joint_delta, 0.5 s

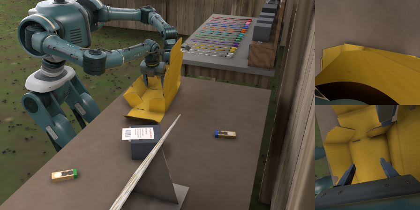R joints 81 17 -88 85 87 -74 -24, 479 26 74, 0 27 -96, 100 2 1, 72. L joints 85 37 -90 90 84 -71 57, 540 124 85, 18 -21 -96, 2 -98 21, 0. Torso joints 355. Base. Camera 949 -1371 747, -27 84 -47, 95 32 1

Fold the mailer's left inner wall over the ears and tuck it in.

R593603478646530369551490 L497498498495502499496500 T498 B500500500
